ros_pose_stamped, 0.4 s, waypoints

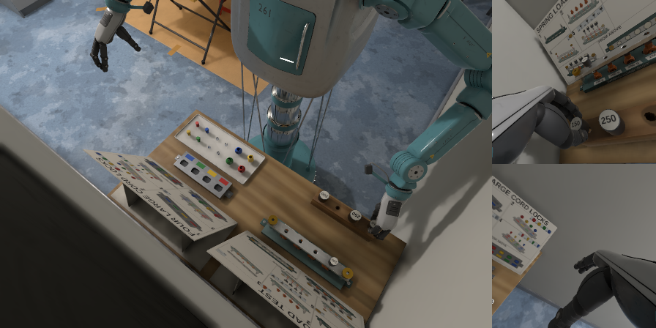R 397 -368 341, 0 0 -100, 99 -17 0, 96, tips 15 -12 123, 21 106 124, 4 106 125. L 282 503 87, 0 0 -100, -90 -43 0, 21, tips 16 -26 124, 24 -62 126, 7 -62 126. Base. Camera 716 365 974, -36 -30 -88, -61 79 -1
right_pose: {position: {x: 0.3972, y: -0.3678, z: 0.3410}, orientation: {x: 0.765, y: 0.644, z: 0.001, w: 0.000}}
right_gripper: {position: 0.0960}
right_thumb: {thumb_x: 0.0150, thumb_y: -0.0120, thumb_z: 0.1231}
right_index: {index_x: 0.0212, index_y: 0.1056, index_z: 0.1243}
right_middle: {middle_x: 0.0040, middle_y: 0.1063, middle_z: 0.1253}
left_pose: {position: {x: 0.2825, y: 0.5034, z: 0.0868}, orientation: {x: 0.846, y: -0.533, z: 0.001, w: 0.001}}
left_gripper: {position: 0.0211}
left_thumb: {thumb_x: 0.0155, thumb_y: -0.0258, thumb_z: 0.1245}
left_index: {index_x: 0.0238, index_y: -0.0617, index_z: 0.1255}
left_middle: {middle_x: 0.0068, middle_y: -0.0621, middle_z: 0.1257}
base: {forward: 0.0000, left: 0.0000, turn_left: 0.000}

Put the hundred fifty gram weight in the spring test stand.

right_pose: {position: {x: 0.3969, y: -0.3676, z: 0.3412}, orientation: {x: 0.764, y: 0.645, z: 0.001, w: 0.000}}
left_pose: {position: {x: 0.3085, y: 0.4884, z: 0.1287}, orientation: {x: 0.846, y: -0.533, z: 0.003, w: 0.004}}
left_gripper: {position: 0.0056}
left_thumb: {thumb_x: 0.0164, thumb_y: -0.0394, thumb_z: 0.1216}
left_index: {index_x: 0.0227, index_y: -0.0557, index_z: 0.1235}
left_middle: {middle_x: 0.0060, middle_y: -0.0545, middle_z: 0.1227}
base: {forward: 0.0001, left: -0.0001, turn_left: 0.000}
